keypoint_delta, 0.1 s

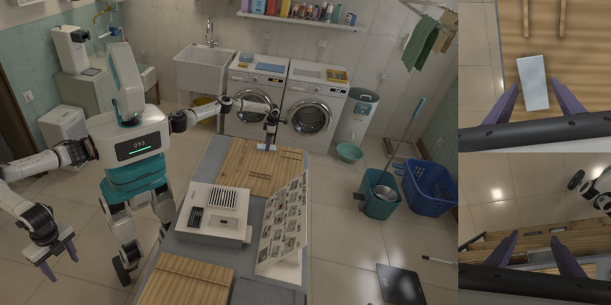R -488 917 508, 0 100 0, 49 0 87, 71. L 318 1069 1472, -1 100 0, -8 0 -100, 72. Base. Camera 1105, 4 61 79, 100 -7 0

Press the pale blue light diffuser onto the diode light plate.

R500500500 L499508500501500500501501500 B500500500
